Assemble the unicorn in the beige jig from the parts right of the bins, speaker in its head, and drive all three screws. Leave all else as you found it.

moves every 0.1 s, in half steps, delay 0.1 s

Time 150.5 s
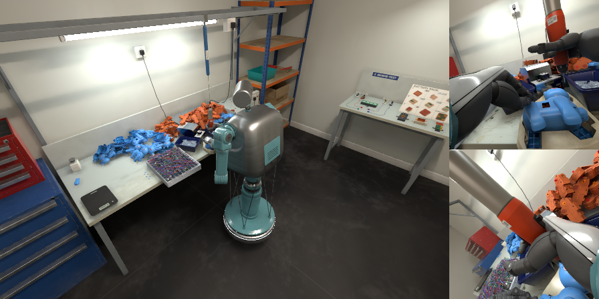C536 R454736644431499428428500569013t525504623i520534605m506531573e576739662 L460759626480570568581551472000t514456623i522450626m504451625e489755515

R498514498
R496528496502500500500
R496534496
R498528500
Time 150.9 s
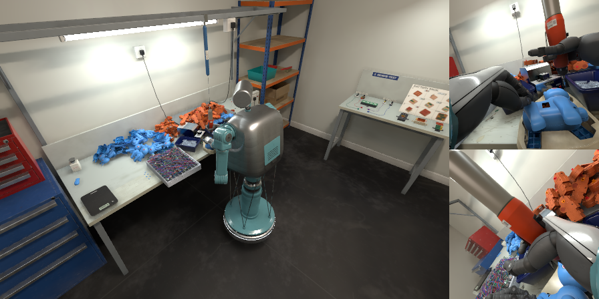C536 R454739644431500428428500569013t525504623i520534605m506531573e576743657 L460759626480570568581551472000t514456623i522450626m504451625e489755515

R500524500
R500520500
R500512500
hold
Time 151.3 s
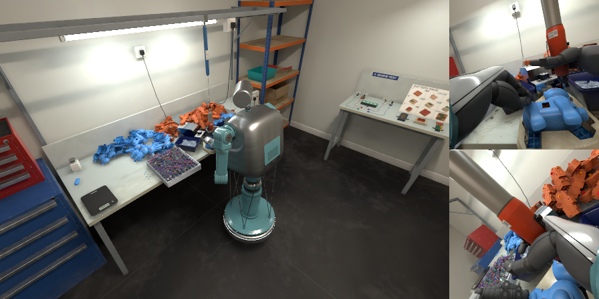C536 R454744644431500428428500569013t525504623i520534605m506531573e575747650 L460759626480570568581551472000t514456623i522450626m504451625e489755515

hold
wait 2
R500508500
R500514500
R498516500
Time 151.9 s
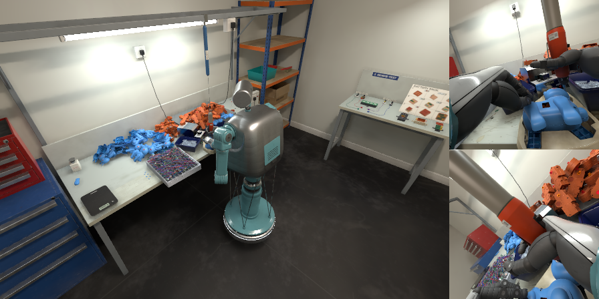C536 R454746644431500428428499569013t525504623i520534605m506531573e575748649 L460759626480570568581551472000t514456623i522450626m504451625e489755515

R498512500
Lt501497499
hold
hold
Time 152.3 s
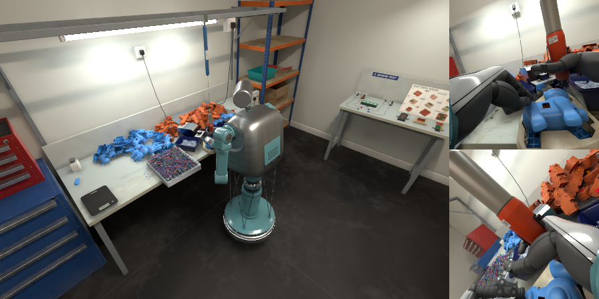C536 R454747644431501428428499569013t525504623i520534605m506531573e575748648 L460759626480570569581551472000t514456623i522450626m504451625e489755515

R500508500498500500500i500498492
Ri499496491
Ri499497491
Ri499498491
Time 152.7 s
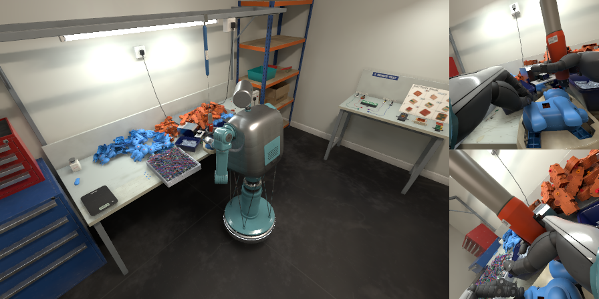C536 R454747644431502428428499569011t525504623i520531599m506531573e575748649 L460759626480570569581551472000t514456623i522450626m504451625e489755515

Ri500499491
Ri500500492
Ri500501492
Rt501500500i500501492
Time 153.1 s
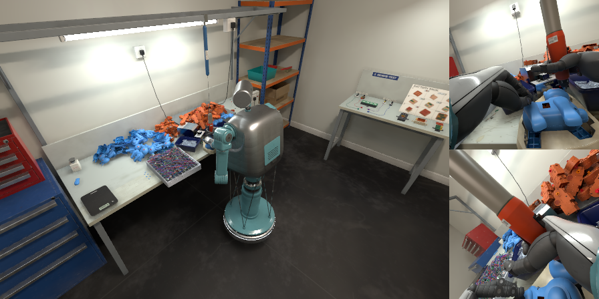C536 R454747644431502428428499569011t525504623i519530589m506531573e575748649 L460759626480570569581551472000t514456623i522450626m504451625e489755515

Ri500501491
Ri500500491
Ri500500490
Ri500501490
